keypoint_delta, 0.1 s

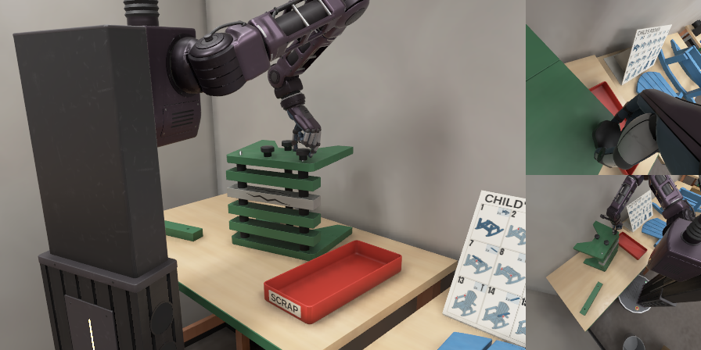R 98 245 1159, -22 97 13, 83 26 -50, 20, tips 13 17 105, 12 62 106, 6 37 62, -8 34 55, -18 33 50. Base. Camera 1290, -1 26 97, 100 4 0

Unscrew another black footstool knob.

R505500517501503449481495488t500512497i502487497m500500497r500500497l500500498 B500500500
